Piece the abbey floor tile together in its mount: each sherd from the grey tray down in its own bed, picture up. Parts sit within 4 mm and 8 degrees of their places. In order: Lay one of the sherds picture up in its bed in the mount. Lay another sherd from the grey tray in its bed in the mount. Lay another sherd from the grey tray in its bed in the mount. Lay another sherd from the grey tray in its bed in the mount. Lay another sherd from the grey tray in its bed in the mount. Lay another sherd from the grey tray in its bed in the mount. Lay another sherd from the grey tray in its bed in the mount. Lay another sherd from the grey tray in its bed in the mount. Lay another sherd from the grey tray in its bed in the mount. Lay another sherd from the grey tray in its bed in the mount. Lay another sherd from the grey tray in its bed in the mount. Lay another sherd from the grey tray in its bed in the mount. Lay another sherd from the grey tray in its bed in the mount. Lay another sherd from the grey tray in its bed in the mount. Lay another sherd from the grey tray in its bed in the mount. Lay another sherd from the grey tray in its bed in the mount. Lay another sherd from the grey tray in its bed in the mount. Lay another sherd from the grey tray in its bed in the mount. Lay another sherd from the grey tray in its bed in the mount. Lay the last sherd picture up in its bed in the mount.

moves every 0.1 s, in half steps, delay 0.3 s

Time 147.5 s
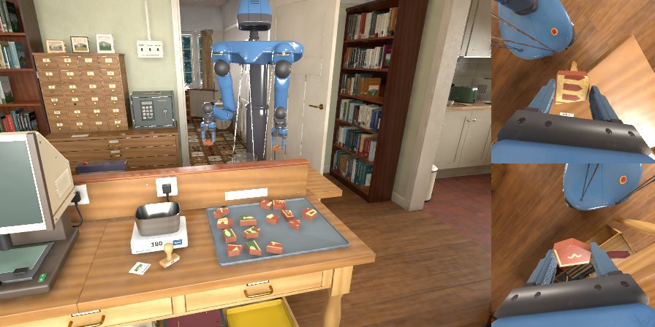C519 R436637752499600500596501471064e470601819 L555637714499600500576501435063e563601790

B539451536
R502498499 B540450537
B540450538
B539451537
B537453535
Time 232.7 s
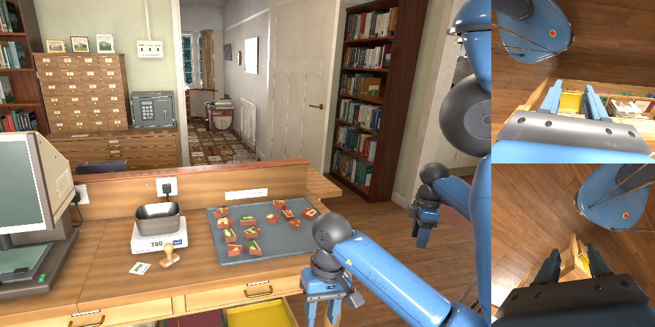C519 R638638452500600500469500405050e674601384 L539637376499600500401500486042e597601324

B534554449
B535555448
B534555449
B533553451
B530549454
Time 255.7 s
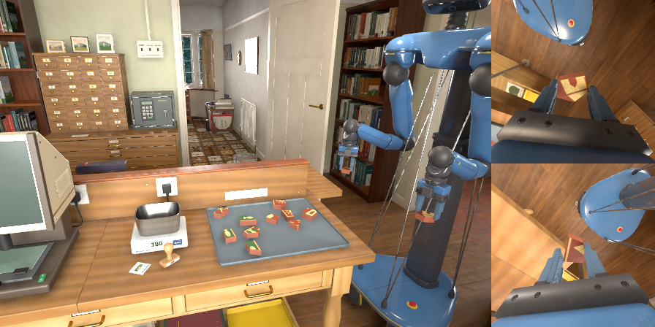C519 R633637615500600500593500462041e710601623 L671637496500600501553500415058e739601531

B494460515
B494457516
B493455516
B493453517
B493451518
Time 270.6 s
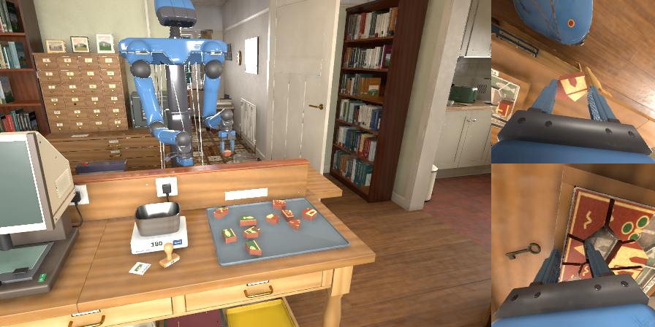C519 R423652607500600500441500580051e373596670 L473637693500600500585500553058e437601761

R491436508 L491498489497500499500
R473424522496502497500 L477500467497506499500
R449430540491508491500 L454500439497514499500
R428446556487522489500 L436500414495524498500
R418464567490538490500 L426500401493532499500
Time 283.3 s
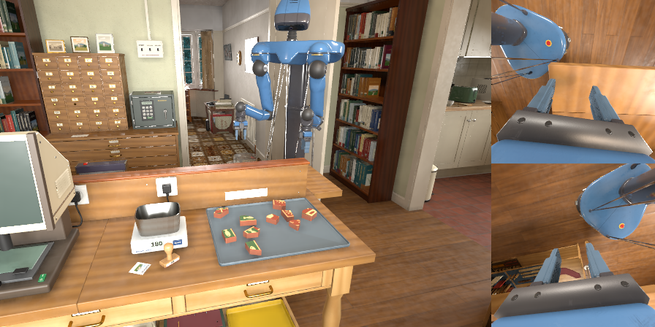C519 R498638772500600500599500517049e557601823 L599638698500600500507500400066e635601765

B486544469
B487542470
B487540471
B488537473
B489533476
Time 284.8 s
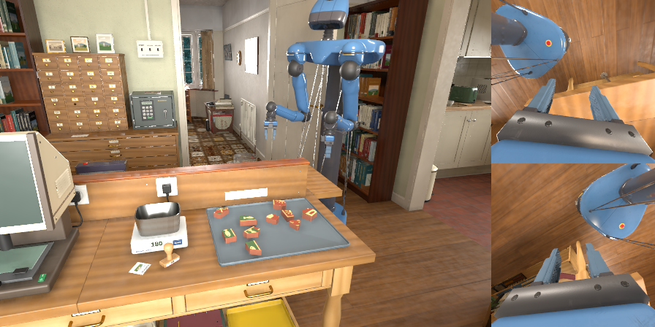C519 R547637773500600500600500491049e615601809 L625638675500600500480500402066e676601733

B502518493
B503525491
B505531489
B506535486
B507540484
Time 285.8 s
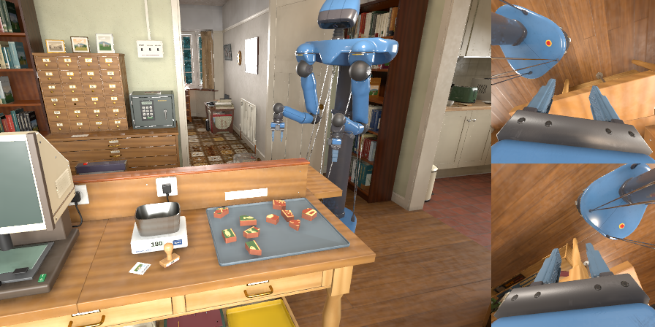C519 R559638757500600500599500484049e629601788 L631637655500600500474500403066e685601709

B511562476
B511563475
B511564475
B511564475
B511564475
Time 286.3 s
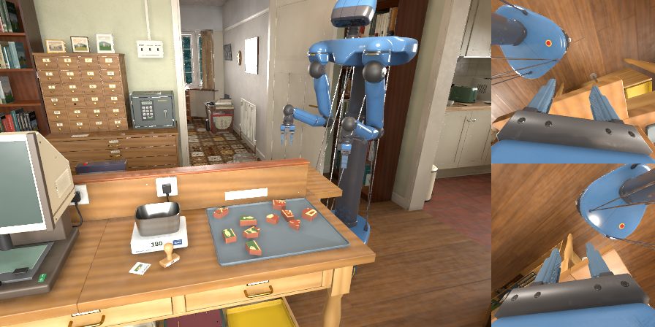C519 R575638733500600500597500475049e650601755 L637637624500600500465500406066e697601669

B511564475
B511563475
B510562476
B510559477
B509556478
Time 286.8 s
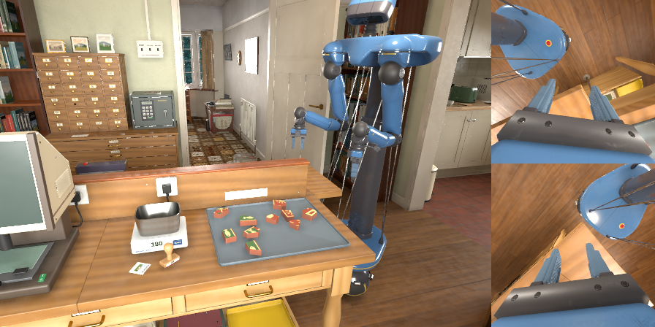C519 R589638708500600500594500466049e665601722 L640637593500600500456500410066e704601632

B509553479
B508549481
B507545482
B506540484
B506536486
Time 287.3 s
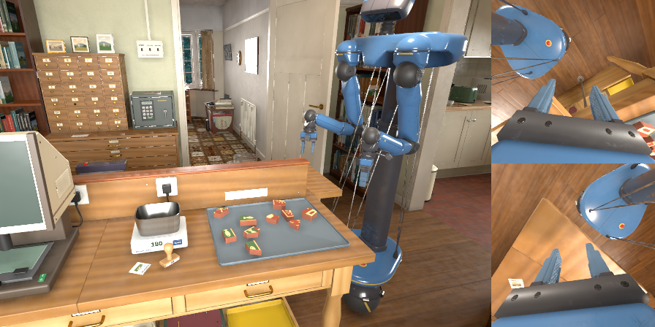C519 R599638686500600500591500459049e674601697 L640638568500600500449500414066e707601606

B505530488
B504525490
B503519493
B502513495
B501506498
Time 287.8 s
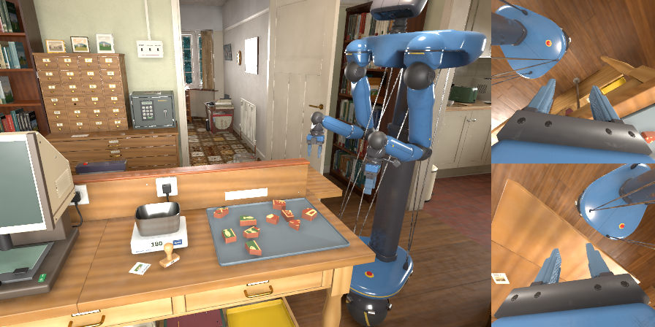C519 R604638669500600500588500453049e681601676 L639638549500600500444500417066e708601583

B500503499
B500506498
B500512496
B500520494
B501527492
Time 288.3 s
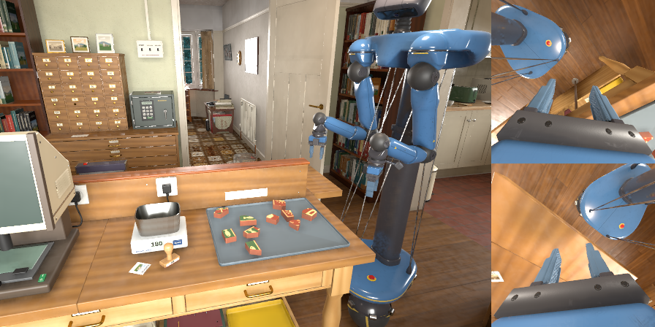C519 R606638664500600500588500452049e682601670 L638638543500600500443500418066e708601576

B501533491
B501538489
B501542487
B502546486
B502550485
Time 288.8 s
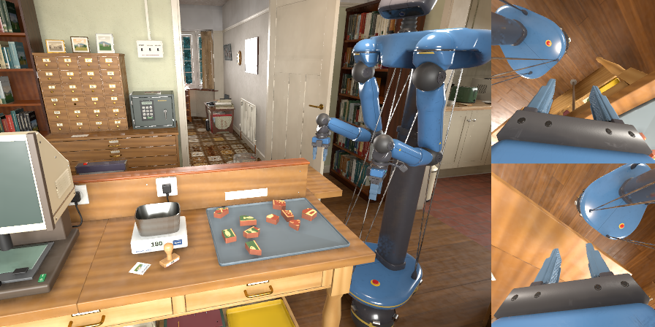C519 R610638655500600500586500450049e686601659 L639637534500600500441500419066e709601564

B502554484
B502556483
B502558482
B502559482
B503559482
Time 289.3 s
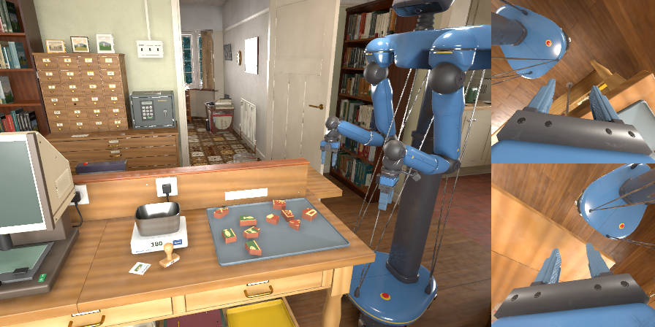C519 R617638634500600500583500445049e694601633 L640637511500600500436500423066e712601538

B503557482
B502556482
B502555484
B502552485
B502548485
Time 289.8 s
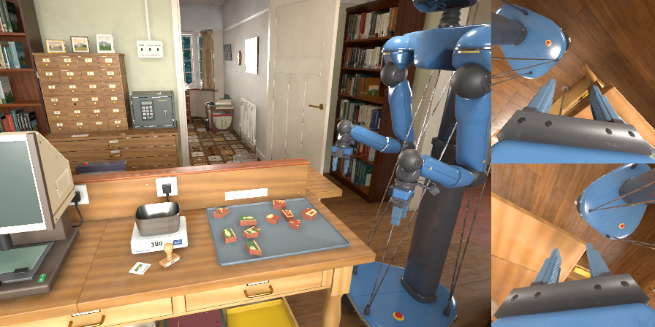C519 R625638604500600500579500439049e702601595 L639638480500600500431500428066e712601498

B501544486
B501540488
B501534490
B501528491
B500522493
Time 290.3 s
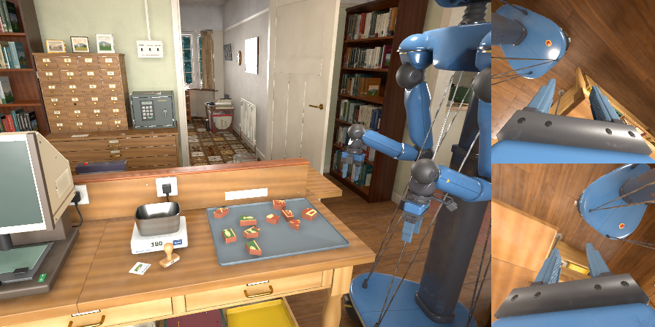C519 R630638583500600500576500435049e706601573 L637638458500600500427500432066e711601476

B500516495
B500509497
hold
B501503498
B501508495
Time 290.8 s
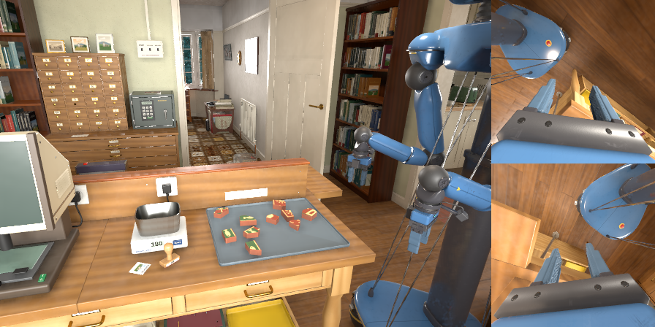C519 R632638570500600500574500432049e708601558 L635638445500600500425500434066e710601461

B501515491
B502521488
B503526484
B503531481
B503535478
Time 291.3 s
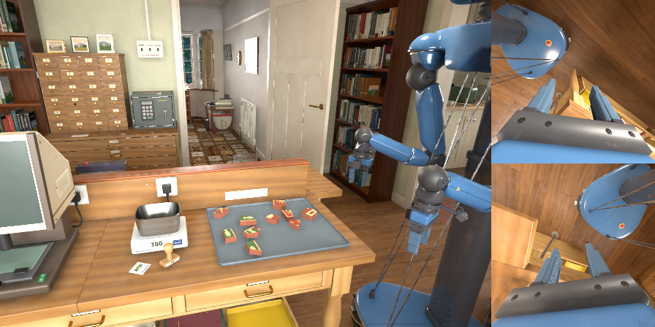C519 R633638569500600499573499431049e708601554 L634637444500600500424500435066e709601457

B504539475
L500500500 B505543473
B505547471
B506550468
B506553466
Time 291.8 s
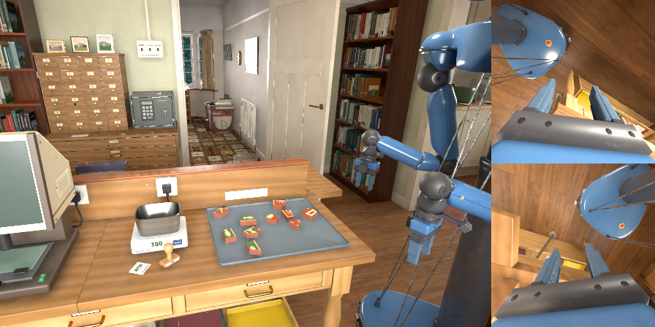C519 R636638556500600500567500426049e710601536 L627637431500600500419500441066e703601439

B507556464
B507559463
B507560462
B507561461
B508562461
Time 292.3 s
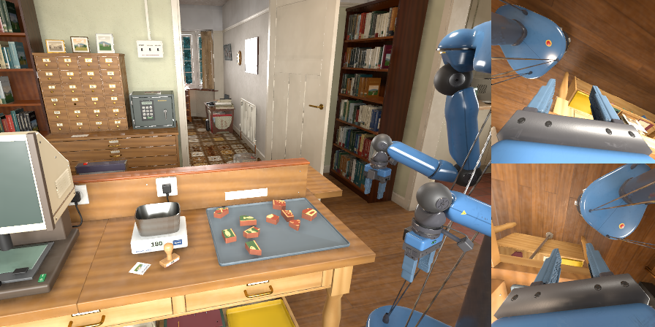C519 R639638535500600500557500418049e710601506 L615637412500600500412500452066e691601411

B508563460
B508563460
B507562461
B507560462
B507559462
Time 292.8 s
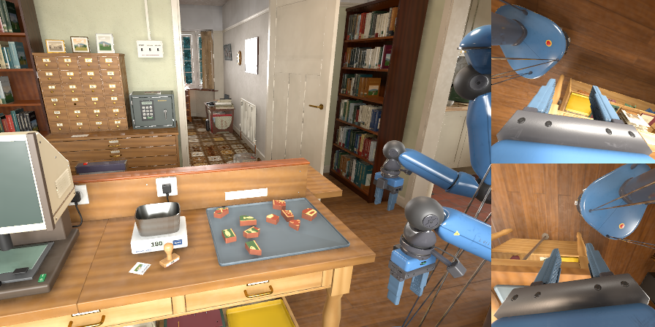C519 R638638510500600500544500410049e704601471 L596637392500600500406500465066e672601379

B507557464
B506554466
B506552467
B506549469
B505545471
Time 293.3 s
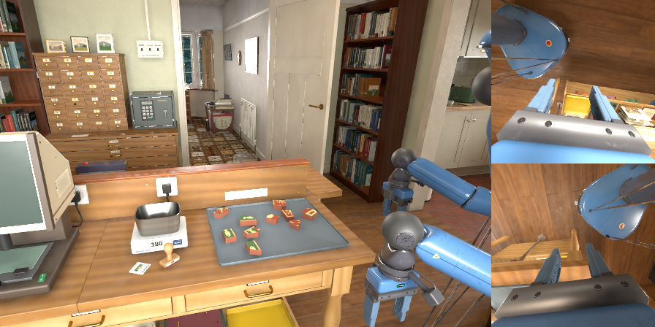C519 R635638486500600500531500405049e694601438 L576638376500600500402500479066e649601352

B504541474
B504536477
B503532480
B502527483
B502522486
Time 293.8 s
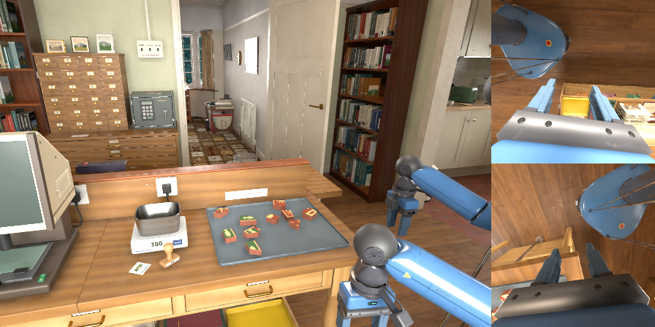C519 R629638467500600500520500402049e683601413 L558638365500600500400500491066e628601333

B502516489
B501511493
B500506496
B501504497
B505506493
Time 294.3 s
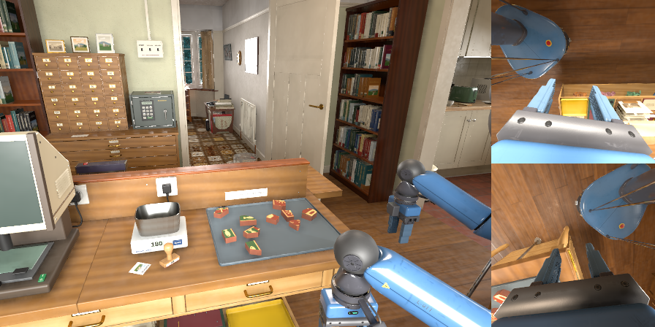C519 R625637458500600500513500401049e676601400 L548638360500600500400500497066e616601324

B511513485
B516520477
B521527470
B526533463
B531538456
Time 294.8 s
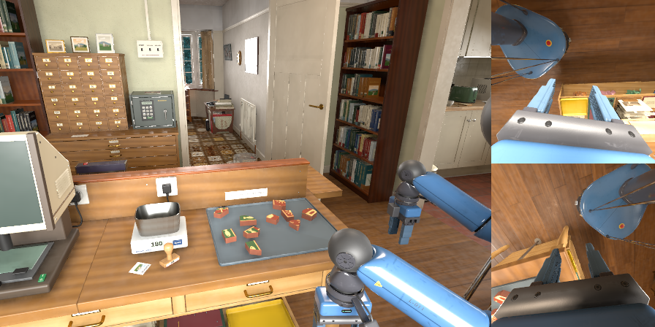C519 R624638457499600500510500400049e670601396 L543637362500600500400500501066e606601322

B535542451
B538545446
B541548442
B543550440
B545552438
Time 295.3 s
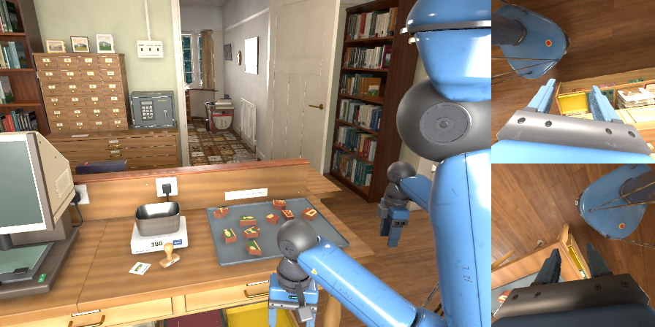C519 R614638453500600500496500400049e653601388 L520637371500600500401500515066e580601323

B545552438
B544551438
B543550439
B542549441
B539546445
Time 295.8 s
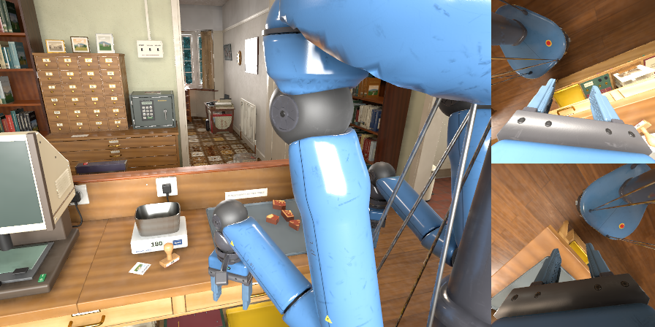C519 R598637452500600500473500404049e621601379 L488638393500600500407500537066e536601333

B536543449
B532539454
B527534460
B522528467
B518522474
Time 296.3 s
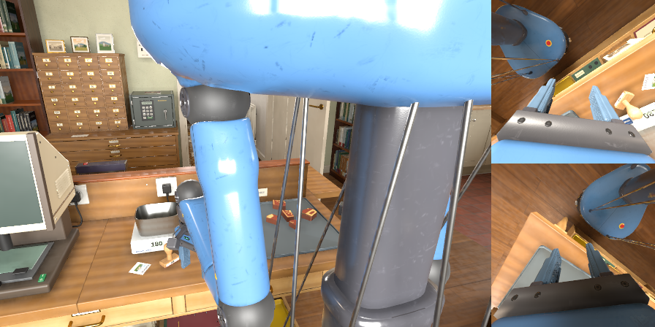C519 R584638454500600500452500412049e590601378 L463638421500600500418500557066e497601352

B513515482
B507508490
hold
hold
hold
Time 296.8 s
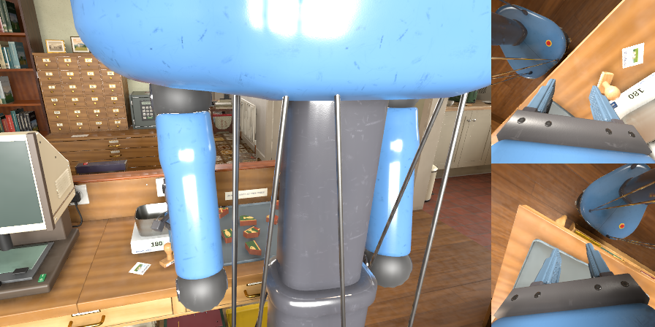C519 R576638457500600500442500418049e574601380 L453638438500600500425501566066e478601365

hold
hold
hold
hold
hold
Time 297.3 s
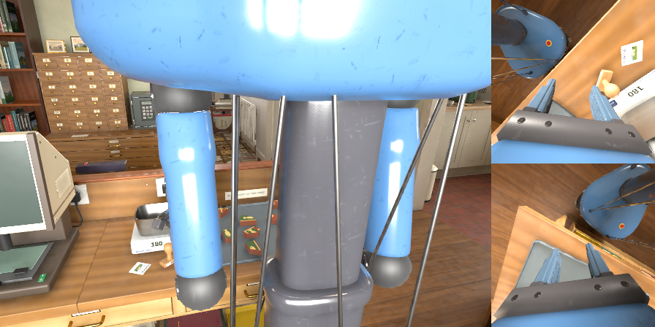C519 R577638457500600500442500419049e573601380 L453637438500600500425500566066e477601366

hold
R492500502500500500521
R474500507500498500500
R445500520503490501500
R414500530503480501500
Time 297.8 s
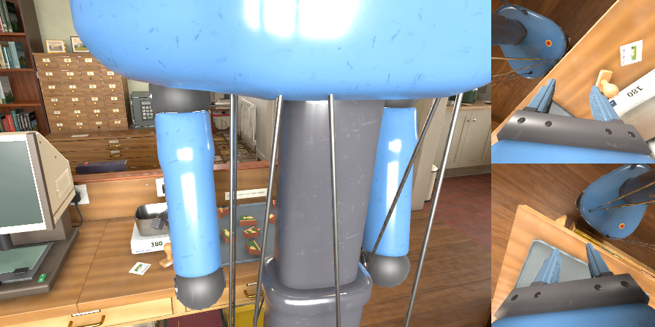C519 R576638457500600500442500419049e573601380 L453638438500600500425500566066e477601366

R393502535504468503500
R382502539504458503500
R378500541504454503500
R378500541503454501500
R376500540501454502500
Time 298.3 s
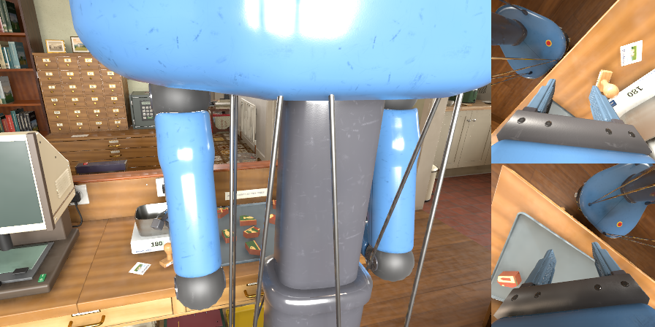C519 R556638464499600502458502409070e581604393 L453638438500600500425500566066e477601366

R377500539499454503500
R377500539498452501500
R377500539499452498500
R380502540499454498500
R382504539496458497500
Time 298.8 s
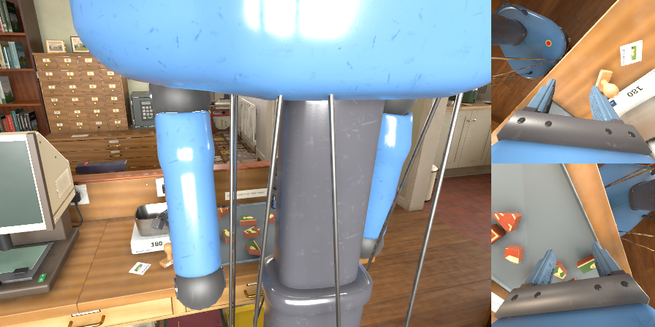C519 R526638474498600503496503400070e572606412 L453638438500600500425500566066e477601366

R392510536497468499500
R406516532500480500500
R438520521501490502500
R467518511
R490512506
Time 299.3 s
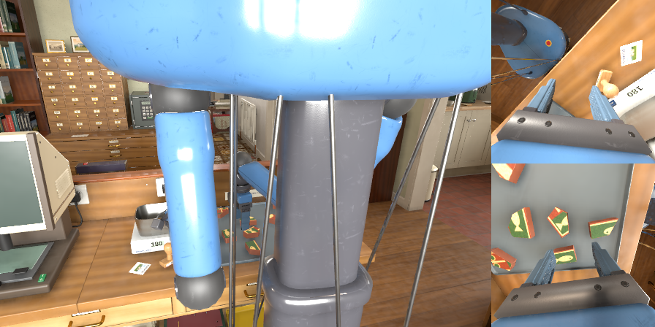C519 R494640484500600500535500406070e551600431 L453638438500600500425500566066e477601366

R499506503
hold
hold
hold
R500500500
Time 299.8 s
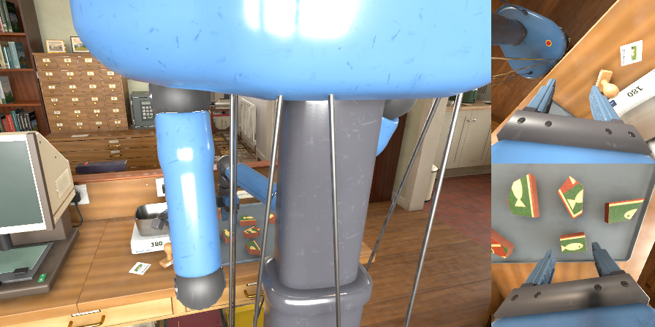C519 R485644487500600500539500408070e544597435 L453638438500600500425500566066e477601366

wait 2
R499516498
R499532498
R499538498
R500536500
R500528500
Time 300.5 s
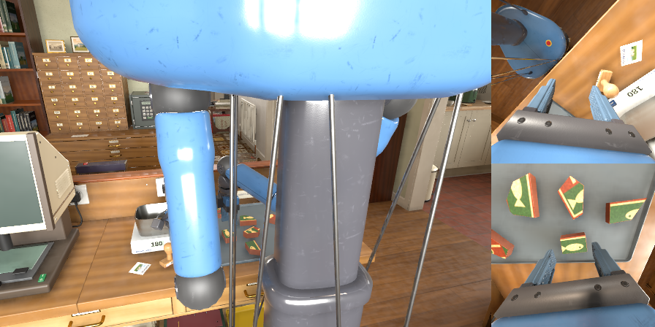C519 R484645487499600500539501408070e545597435 L453638438500600500425500566066e477601366

R502518499
hold
R500502500
hold
hold
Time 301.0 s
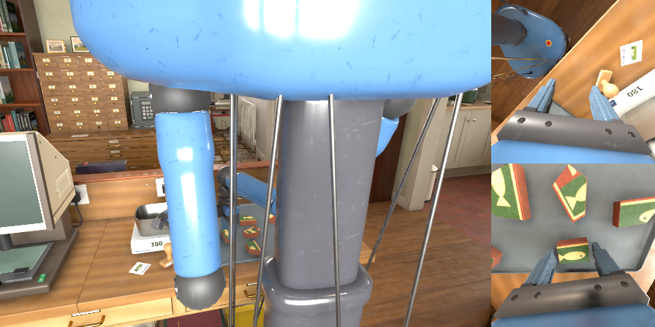C519 R484654487500600500539500408070e545597434 L453638438500600500425500566066e477601366

R500500500500500500460 L500500500500500500460
R500500500500500500460 L500500500500500500460
R500498500500500500460 L500500500500500500460
L500498500500500500460
R500500500500500500460 L500498500500500500468
R500500500500500500490
R500500500500500500490
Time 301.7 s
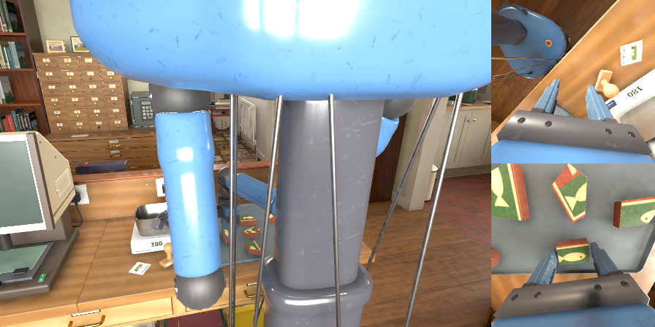C519 R484654487500600500539500408058e545597434 L453638438500600500425500566044e477601366

R500500500500500500490
R500498500
R500490500
R502478499
R505452497500502500500
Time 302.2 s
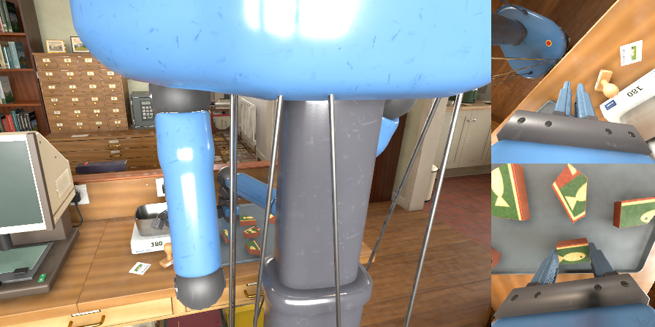C519 R484654487500600500539500408057e545597434 L453637439500600500425500566012e477601366

R515430494500506500500 L502500499
R547438485499522498500 L507498505503500501500
R580458476499540498500 L519496517504498500500
R601478468501560502500 L540492542506492499500
R607492465502572503500 L558486566508486498500
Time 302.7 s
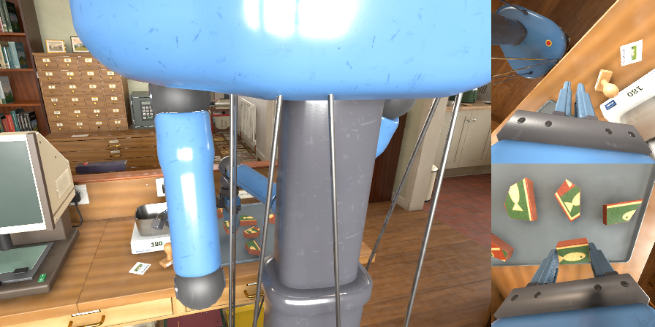C519 R489641485500600500532500405057e548598433 L453637439500600501425500566012e477601366

R608498464502578503500 L565480587511476496500
R608500467502580503500 L564476602512468493500
R608500467499578503500 L556472608511464491500
R609500466498578501500 L547470613511464491500
R611500465498580501500 L534470618511464491500
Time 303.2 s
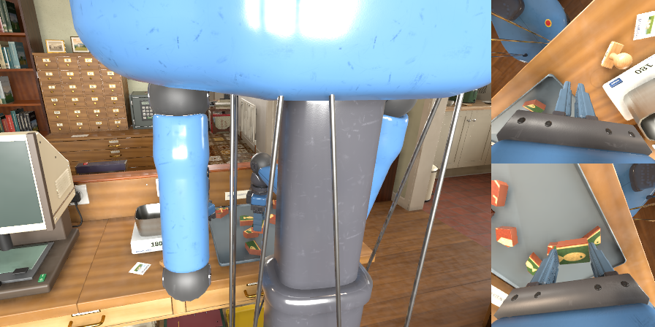C519 R515638477497600503474502403057e564604420 L466634455501600508416497555012e469604374

R609500466498580501500 L523472618509462492500
R608498464497578499500 L512476619506462494500
R608498464496578497500 L502480623505464497500
R608500464496576497500 L493488623504464500500
R608500464496572497500 L490498620504464500500
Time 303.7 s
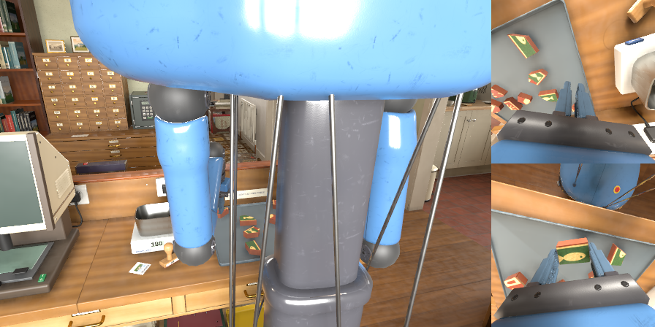C519 R544638468497600504415500447057e579605400 L476627487504598518403499522012e469605402

R597498469496552497500 L487512620507464501500
R578498475496528497500 L484528614510466501500
R550500483497512499500 L487546595507474501500
R526502490 L491560569505484502500
R510500497499500498500 L494558538505492502500
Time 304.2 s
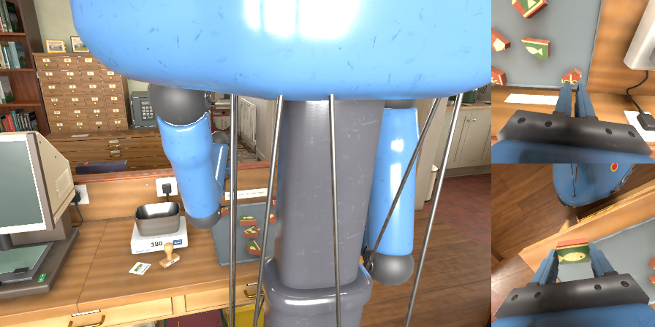C519 R572637459499600501400499503057e577602382 L475626520497597522401500488012e471598430

L498548513
L498532501
L499516498
R500500500 L499506498500500500500
hold
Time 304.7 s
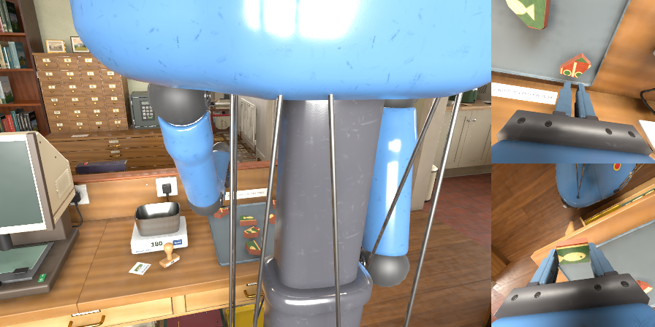C519 R577637457500600500400500506057e573601380 L473640534494597525403500477012e471593440

hold
hold
hold
L500510500
L500522500
L500530500
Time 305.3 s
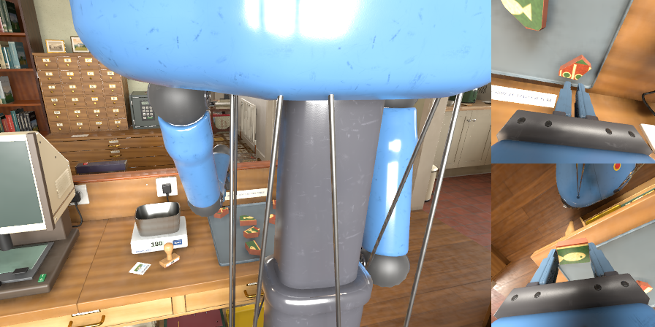C519 R577637457500600500400500506057e573601380 L473641534494597525403500477012e471593439

L500534500
L500530500
L500520500
L500512500
L500508500
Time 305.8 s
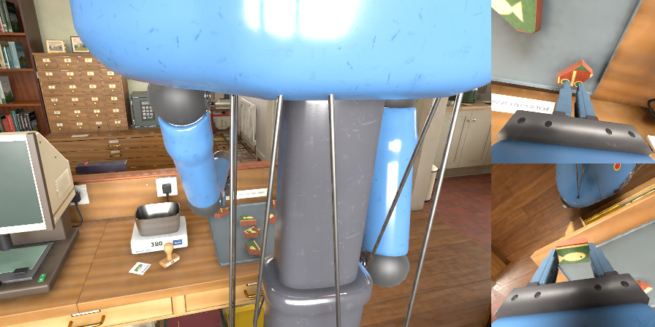C519 R577637457500600500400500506057e573601380 L473649534494597525403500477012e471593439

L502504495
L503502489
L504502482
L505502476
L503502477
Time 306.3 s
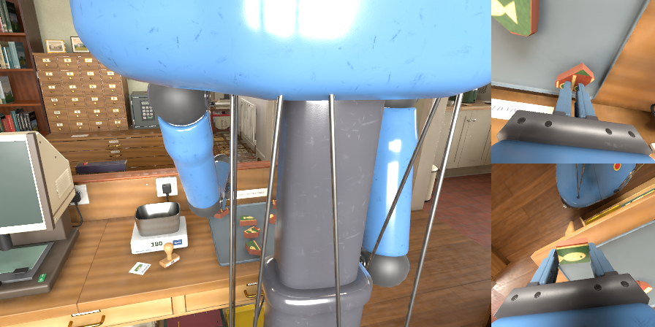C519 R577637457500600500400500506057e573601380 L474651533494597525403500477012e471594438

L503502485
L502502492
hold
hold
L499492498500500500540
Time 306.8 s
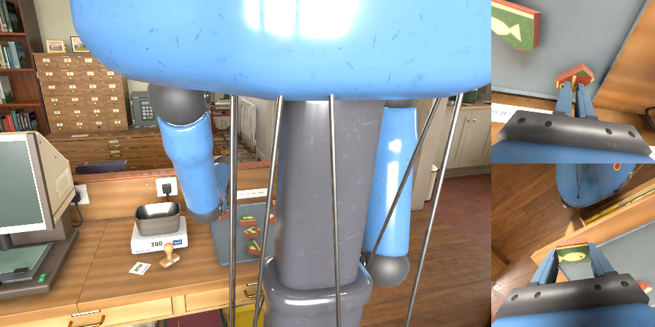C519 R577637457500600500400500506057e573601380 L474651529494596526403500477012e471596434

L500478500500502500540
L500450509497508499540
L501424518497518499540
L502416529493542499540
L506420536488562500529
L507422533488572500500
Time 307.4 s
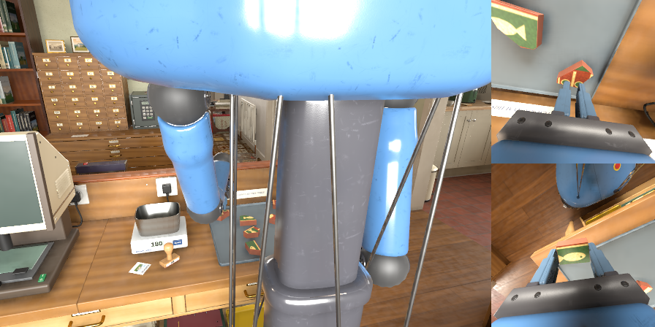C519 R577637457500600500400500506057e573601380 L475646529495597525402500480022e471596435

L506426522489574501500
L507430492491572505500
L508442461495572507500
L506480442495572507500
L502520435494572510500
